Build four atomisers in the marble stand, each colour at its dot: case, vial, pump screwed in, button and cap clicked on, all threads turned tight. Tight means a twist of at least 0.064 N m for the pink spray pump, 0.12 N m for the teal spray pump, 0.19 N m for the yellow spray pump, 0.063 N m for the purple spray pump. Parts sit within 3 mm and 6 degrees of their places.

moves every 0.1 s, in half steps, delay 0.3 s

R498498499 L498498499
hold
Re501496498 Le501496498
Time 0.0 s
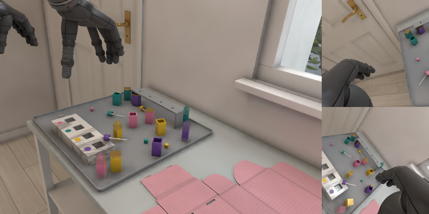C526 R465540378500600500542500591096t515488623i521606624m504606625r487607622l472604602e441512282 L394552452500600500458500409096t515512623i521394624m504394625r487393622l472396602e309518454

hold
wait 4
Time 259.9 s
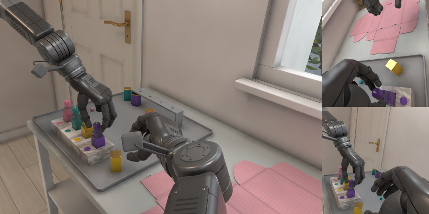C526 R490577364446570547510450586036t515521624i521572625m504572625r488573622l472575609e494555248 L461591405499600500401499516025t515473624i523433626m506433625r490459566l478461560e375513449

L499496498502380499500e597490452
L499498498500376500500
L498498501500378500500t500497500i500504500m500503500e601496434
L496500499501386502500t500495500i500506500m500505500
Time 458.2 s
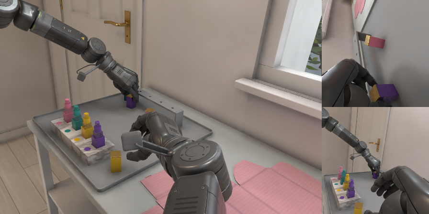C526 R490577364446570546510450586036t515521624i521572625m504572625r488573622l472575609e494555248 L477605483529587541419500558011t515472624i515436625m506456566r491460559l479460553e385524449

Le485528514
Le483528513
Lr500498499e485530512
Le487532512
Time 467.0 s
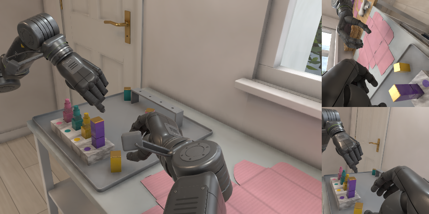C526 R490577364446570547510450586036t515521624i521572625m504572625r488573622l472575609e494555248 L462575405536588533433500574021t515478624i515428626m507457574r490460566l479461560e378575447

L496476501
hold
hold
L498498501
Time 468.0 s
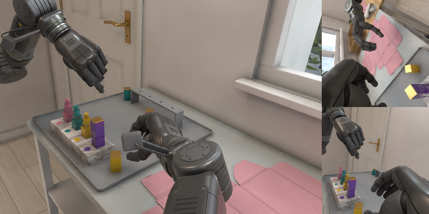C526 R490577364446570547510450586036t515521624i521572625m504572625r488573622l472575609e494555248 L462563405536588532433500574021t515478624i515428626m507457574r490460566l479461560e384567448

L488494470489522497500e487498506
L485490465486526495500e483496507
L481488459481530492500e480498509
L479482458477530492500e476496510
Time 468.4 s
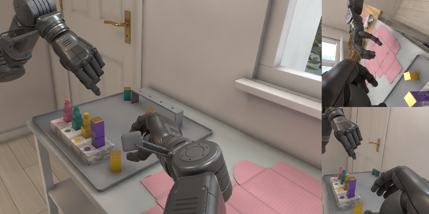C526 R490577364446570546510450586036t515521624i521572625m504572625r488573622l472575609e494555248 L461563401540588524442504581021t515478624i515428626m507457574r490460566l479461560e382566449

L476476457475530490500e474496511
L474468455470530489500e472494510
L471462454465530486500e470494510
L472452456460528484500e466494511
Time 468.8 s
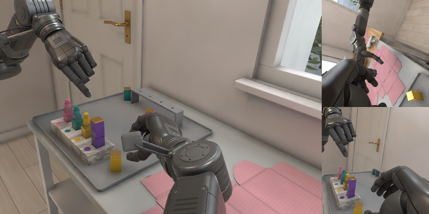C526 R490577364446570546510450586036t515521624i521572625m504572625r488573622l472575609e495555248 L458560393547588504459518589021t515478624i515428626m507457574r490460566l479461560e378565451

L471442462458524482500e463494510
L474432472454518481500e461492510
L476424481450512482500e459492509
L482418494445506481500e459494509
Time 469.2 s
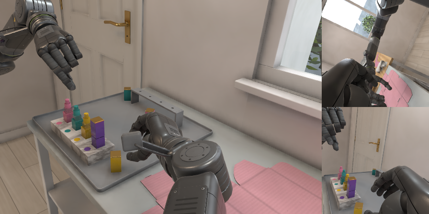C526 R490577364446570547510450586036t515521624i521572625m504572625r488573622l472575609e494555248 L453552383553581475479541589021t515478624i515428626m507457574r490460566l479461560e372564453

L490410509443498482500e458492507
L499410527442488484500e456492507
L508412545443480486500e454490506
L514422562444472492500e453492504
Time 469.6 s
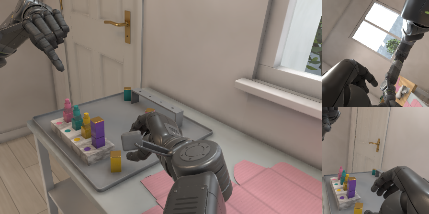C526 R490577364446570547510450586036t515521624i521572625m504572625r488573622l472575609e494555248 L450537379559561448491570571021t515478624i515428626m507457574r490460566l479461560e364562455

L521432581446464498500e453492502
L527448596447456504500e453492502
L535466611451450509500e457490501
L545484623453444517500
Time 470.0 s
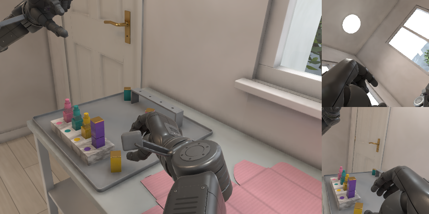C526 R490577364446570547510450586036t515521624i521572625m504572625r488573622l472575609e494555248 L452520388572535439489591539021t515478624i515428626m507457574r490460566l479461560e356560456

L554500626455442526500e484484502
L560518617459442534500e505484503
L562534602467446538500e522482505
L556544587471450541500e534484503
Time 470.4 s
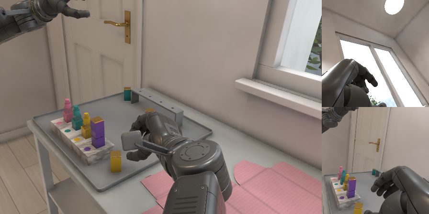C526 R490577365446570547510450586036t515521624i521572625m504572625r488573622l472575609e494555248 L461513410587524457475597502021t515478624i515428626m507457574r490460566l479461560e347558456

L549554574476454543500e540482504
L535562561480460549500e540480502
L523570548483464552500e540478502
L510574539485468554500e537478500
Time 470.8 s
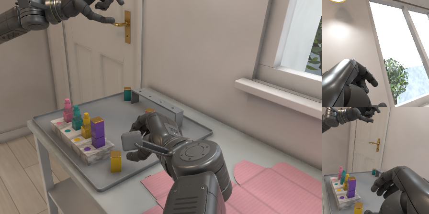C526 R490577365446570546510450586036t515521624i521572625m504572625r488573622l472575609e494555248 L473521431590540482456584469021t515478624i515428626m507457574r490460566l479461560e350554457

L499576529490470554500e535478501
L487574520491476554500e533478500
L476570512494480555500e531478498
L471562508495484553500e528478497
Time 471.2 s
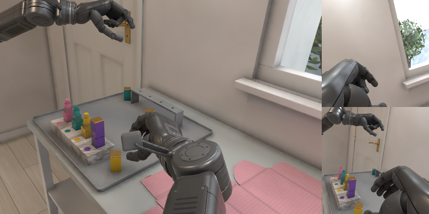C526 R490577364446570546510450586036t515521624i521572625m504572625r488573622l472575609e494555248 L476537441574567495440562449021t515478624i515428626m507457574r490460566l479461560e357551458

L466552503497486550500e526478497
L462548498498490548500e524480498
L460542496497492544500e522484498
L460532496498494540500
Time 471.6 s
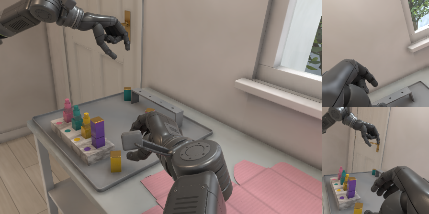C526 R490577364446570547510450586036t515521624i521572625m504572625r488573622l472575609e494555248 L471551443546589500430536438021t515478624i515428626m507457574r490460566l479461560e363547457

L461526494499494535500
L465518493500496531500
L469514494501498527500
L474510496499500521500
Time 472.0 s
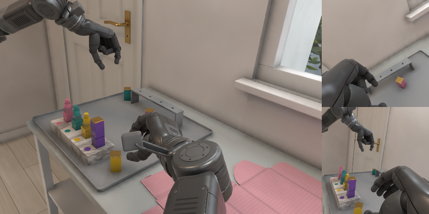C526 R490577364446570546510450586036t515521624i521572625m504572625r488573622l472575609e494555248 L463559443519598500426514434021t515478624i515428626m507457574r490460566l479461560e367543457

L481506499500500515500
L487502497498500509500
hold
L496498499501500502500
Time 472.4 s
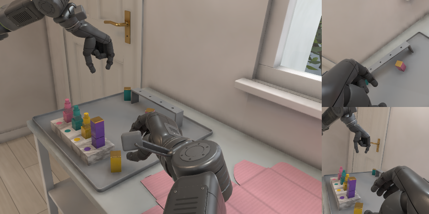C526 R490577364446570547510450586036t515521624i521572625m504572625r488573622l472575609e494555248 L457562442503600500426502433021t515478624i515428626m507457574r490460566l479461560e369541456

hold
hold
L505498480500504500500i500499500
L514500459500508500500t500501500
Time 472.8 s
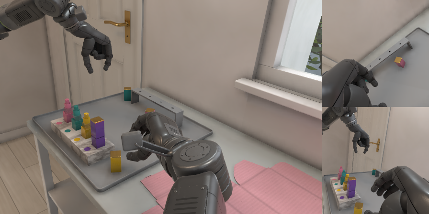C526 R490577364446570547510450586036t515521624i521572625m504572625r488573622l472575609e494555248 L456563441500600500426500433021t515478624i515428626m507457574r490460566l479461560e369540456

L525514429500516500500
L531530415500522500500
L535544404500528500500
L537550403499530498500
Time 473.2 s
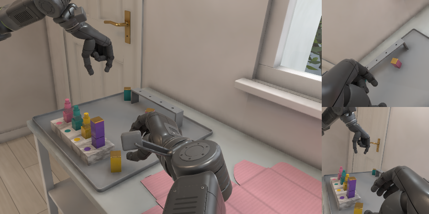C526 R490577364446570546510450586036t515521624i521572625m504572625r488573622l472575609e494555248 L458563437500600500423500436022t515479624i515427626m507457574r490460566l479461560e372540456

L535554404499532498500
L533556404499532498500
L533556406500532500500e551528474
L534558408500530500500e552528470
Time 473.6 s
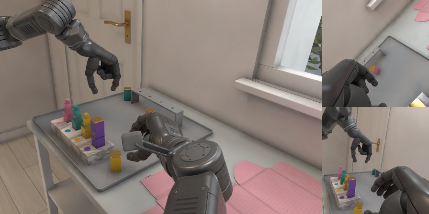C526 R490577364446570546510450586036t515521624i521572625m504572625r488573622l472575609e494555248 L464570421499600500414500449022t515479624i515427626m507457574r490460566l479461560e381544453

L531560415500526500500e550528468
L527560423499524498500
L520552441499518498500
L513540462499512498500
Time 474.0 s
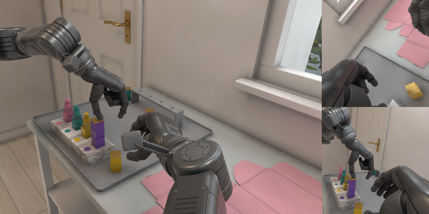C526 R490577364446570547510450586036t515521624i521572625m504572625r488573622l472575609e494555248 L472583401499600501405500470022t515479624i515427626m507457574r490460566l479461560e391550448

L504522482500506500500
hold
hold
hold
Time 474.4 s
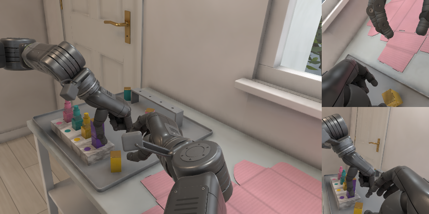C526 R490577364446570546510450586036t515521624i521572625m504572625r488573622l472575609e494555248 L476593390500600501402500480022t515479624i515427626m507457574r490460566l479461560e398556443

hold
L498518501
L498538501
L496548501
L496540501
L498530501
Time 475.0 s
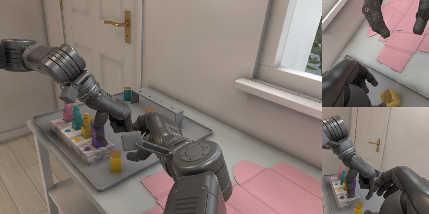C526 R490577364446570547510450586036t515521624i521572625m504572625r488573622l472575609e494555248 L476594390500600501402500481022t515479624i515427626m507457574r490460566l479461560e398557442

L498524501
L498514501
hold
hold
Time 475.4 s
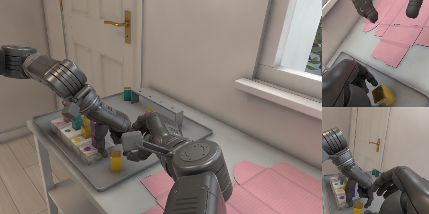C526 R490577364446570546510450586036t515521624i521572625m504572625r488573622l472575609e494555248 L476603390500600501402500481022t515479624i515427626m507457574r490460566l479461560e397562442

Lt500497500i500504500
Lt500495500i500506500
Lt500495500i500506500
Lt500496500i500506500
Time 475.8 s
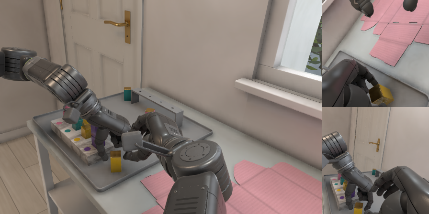C526 R490577364446570547510450586036t515521624i521572625m504572625r488573622l472575609e494555248 L476605390500600501402500481022t515479624i515427626m507457574r490460566l479461560e397563442

Lt500496500i500506500
Lt500501500i500502499
Lt500491498i501510497m500500499r500500499l500500499
Lt501481494i503519493m500500497r500500497l500500497
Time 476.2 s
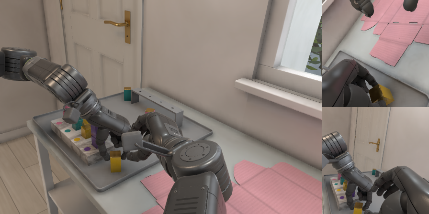C526 R490577364446570547510450586036t515521624i521572625m504572625r488573622l472575609e494555248 L476605390500600501402500481014t515474624i515434626m507457574r490460566l479461560e397563442

Lt502473491i504524491
Lm500500497r500500497l501500497
Li505524491m500500497r500500497l501499497
Lm500500497
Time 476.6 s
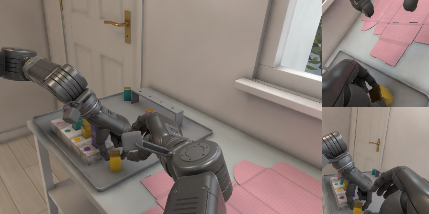C526 R490577364446570547510450586036t515521624i521572625m504572625r488573622l472575609e494555248 L476605390500600501402500481012t515473624i515437625m507456572r490460564l479461558e397563442

Lm500500497r500500497l500500498
Lt506476492i497524490m500500497l500500498
L498486499t509476492i495524489m500500497r500499497l500500498
L498466499499496498500t511476492m500500497l500499498e509478502
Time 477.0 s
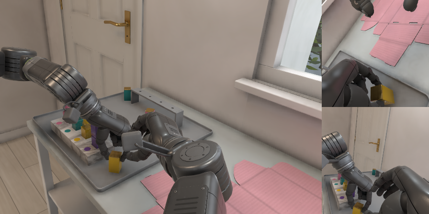C526 R490577364446570547510450586036t515521624i521572625m504572625r488573622l472575609e494555248 L476605390500600501402500481009t512471623i524438626m507456569r491460561l479460555e397563442

L495438503499490498500
L491414506500482500500t511475491i495525489m500499498r499499498l500499499
L484400517500476500500
L474398526500472500500t510475491i494526488r499499499l500499499
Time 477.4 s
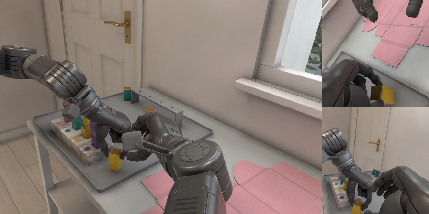C526 R490577364446570546510450586036t515521624i521572625m504572625r488573622l472575609e494555248 L476601390500600501402500479010t512472624i524438626m507456565r491459558l479460552e397562442

L461408541500470500500e486446516
L450418553500468500500t511475491r500499499e473450522
L438436564500468500500i500524490m500500499e458462528
L432456572500468500500t502474491i502522491e444478531
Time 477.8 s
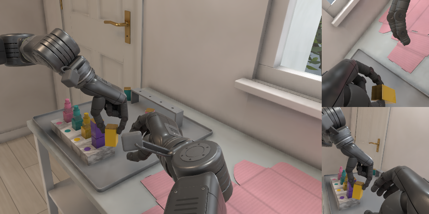C526 R490577364446570547510450586036t515521624i521572625m504572625r488573622l472575609e494555248 L473583394500600501407501464011t516472624i523437626m507455563r490458556l478459551e399553443

L431478574498470501500t498475491e434492534
L432496572498472501500t495476492e428496533
L443514558501478502500e435490528
L459522542501484502500e449488520
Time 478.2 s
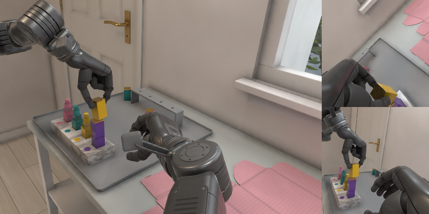C526 R490577364446570547510450586036t515521624i521572625m504572625r488573622l472575609e494555248 L462572406501600500416501445010t526472624i515438625m507455562r490457556l478458551e391545448

L477520523
L488512509500496500500t495476491
hold
hold
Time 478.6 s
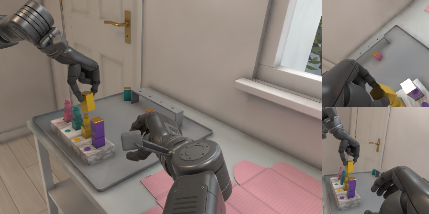C526 R490577364446570547510450586036t515521624i521572625m504572625r488573622l472575609e494555248 L452575416500600500425500434011t524472624i515437625m507455562r490457556l478458551e378544454

hold
L498500501505514505500t497476492i504524491
L498502501512526507500
L498502501515534510500
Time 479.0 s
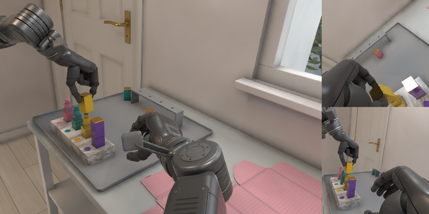C526 R490577364446570547510450586036t515521624i521572625m504572625r488573622l472575609e494555248 L451576417500600500425500433011t521472624i515437625m507455562r490457556l478458551e377544454

L498502499515532510500
L498500499510522508500
L498500499
hold
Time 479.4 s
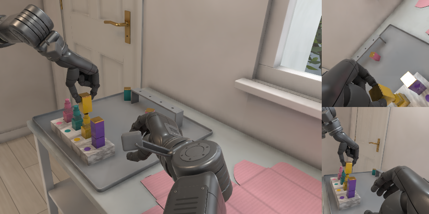C526 R490577364446570547510450586036t515521624i521572625m504572625r488573622l472575609e494555248 L451576417496600508416500446011t518472624i515436625m507455562r490457556l478458551e376544454

L496498501499500498500
hold
hold
L498498499497498497500t499476492i505525490
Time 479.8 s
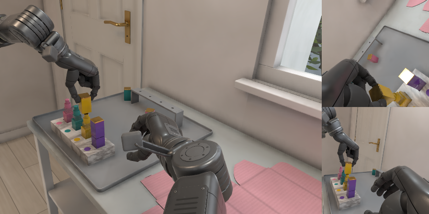C526 R490577364446570547510450586036t515521624i521572625m504572625r488573622l472575609e494555248 L451577417494599511412500452011t518472624i515436625m507455562r490457556l478458551e376543454

L498500501495494495500
L498500501492492494500
L498502501492494494500t505476492i497525489
L498504501495496495500t509477492
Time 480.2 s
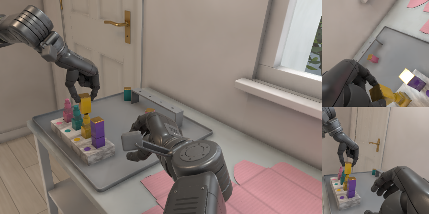C526 R490577364446570547510450586036t515521624i521572625m504572625r488573622l472575609e494555248 L451577417495599510412501452011t515472624i521436626m507455562r490457556l478458551e376543455

L496506501t511477492i492524489
L496506501t513477492i490524489
L496508499t514477492i488525488
L498516499t516477492i493526488
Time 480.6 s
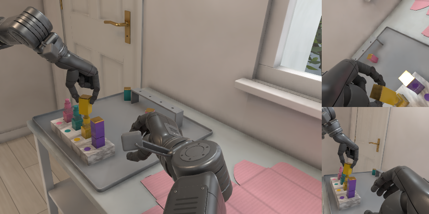C526 R490577364446570547510450586036t515521624i521572625m504572625r488573622l472575609e494555248 L451577417498600506414502449007t510469623i531440625m507455562r490457556l478458551e374545455

L498524499t510475491i502524491
L498528501t501474491i504521492
L498528501t496475491e494510502
L496530501t494476492i504522491
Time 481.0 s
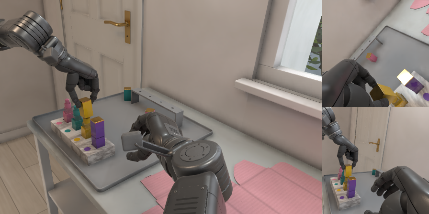C526 R490577364446570547510450586036t515521624i521572625m504572625r488573622l472575609e494555248 L451579417498600506414502448011t522473624i515438625m507455562r490457556l478458551e374546455

L496528501
L498522501
L498514499t496477492i504524491
hold
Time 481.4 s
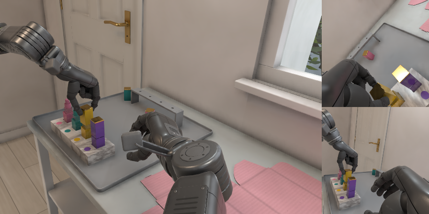C526 R490577364446570547510450586036t515521624i521572625m504572625r488573622l472575609e494555248 L451586417498600506414502448010t524471624i515437625m507455562r490457556l478458551e373549455

L498500499
hold
Lt497477492i505525490
hold
